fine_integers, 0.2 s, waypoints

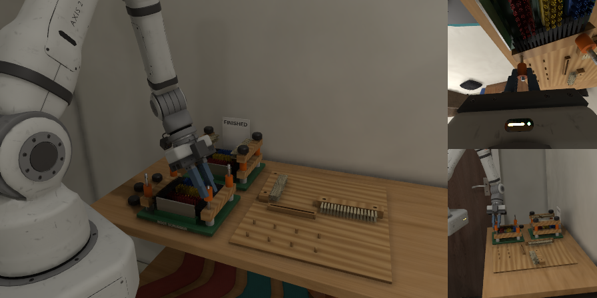R 419 7 109, 4 -49 -87, 100 7 1, 19. Camera -41 -498 491, 66 65 -38, 69 -72 -2
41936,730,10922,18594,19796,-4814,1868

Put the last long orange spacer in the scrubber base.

41948,734,9001,18587,19817,-4829,0
